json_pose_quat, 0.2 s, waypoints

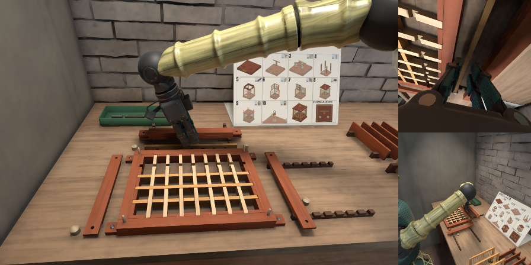R 734 51 52, -5 -37 -93, 99 -13 0, 22. Camera 190 154 450, 80 -20 -57, -21 -98 4
{"arm": {"position": [0.734, 0.051, 0.052], "rotation": [0.127, 0.738, 0.647, -0.145], "gripper": 0.022}}

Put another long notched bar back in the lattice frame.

{"arm": {"position": [0.735, 0.050, 0.045], "rotation": [0.126, 0.738, 0.646, -0.144]}}
